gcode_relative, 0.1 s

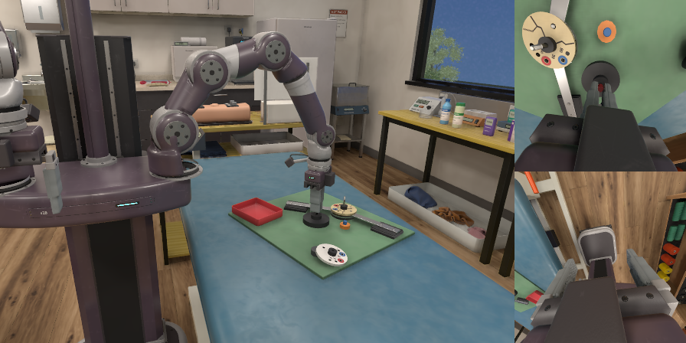R 341 -74 277, 0 0 -100, 0 -100 0, 94. L 43 596 60, 0 1 -100, 66 -75 0, 10. Base. Camera 943 119 518, -90 29 -33, 30 95 1

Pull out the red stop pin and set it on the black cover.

T2 G91 G1 X0.0 Y-0.1 Z-2.7 A0.0 B0.0 C0.0 S7.8
